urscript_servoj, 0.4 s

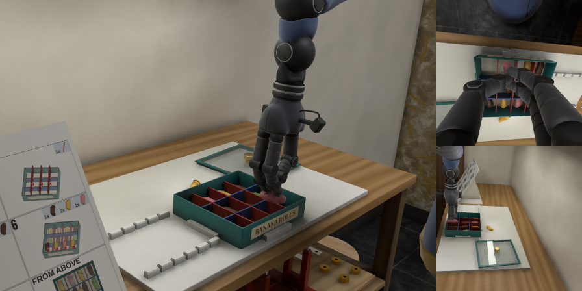R joints 100 35 -113 130 -66 -5 91, 552 -87 100, 0 10 -99, -3 99 10, 0, tips 0 -4 175, 15 3 178, -15 3 177. Torso joints 668. Base. Camera -30 718 533, 63 -69 -34, -72 -69 5
servoj([1.7487, 0.6027, -1.9672, 2.2668, -1.1511, -0.0818, 1.5888])
rq_move(255)
set_thumb([0.000, -0.004, 0.175])
set_index([0.015, 0.003, 0.178])
set_middle([-0.015, 0.003, 0.177])
set_torso([0.668])
set_base([0.000, 0.000, 0.0000])

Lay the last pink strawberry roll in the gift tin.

servoj([1.6991, 0.5980, -1.9843, 2.2428, -1.1359, -0.1314, 1.5620])
set_thumb([0.000, 0.006, 0.170])
set_index([0.015, -0.006, 0.173])
set_middle([-0.015, -0.005, 0.173])
set_base([0.000, 0.000, -0.0002])
